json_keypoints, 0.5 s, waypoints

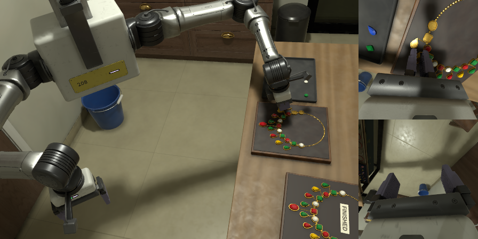R 603 -151 1054, 0 0 -100, 0 -100 0, 94. L 419 585 858, 9 24 -97, 93 -37 0, 11. Camera 1068 -1 1742, -65 18 -74, 40 91 -13
{"right": {"points": [603.0, -150.6, 1173.9, 603.1, -93.7, 1053.9, 603.1, -207.7, 1053.9]}, "left": {"points": [407.6, 555.2, 974.0, 433.4, 578.8, 858.1, 404.2, 590.3, 858.2]}}

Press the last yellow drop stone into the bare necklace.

{"right": {"points": [602.8, -150.5, 1173.8, 602.8, -93.5, 1053.8, 602.8, -207.5, 1053.8]}, "left": {"points": [407.2, 555.9, 966.9, 427.9, 581.5, 851.0, 409.0, 588.9, 851.1]}}
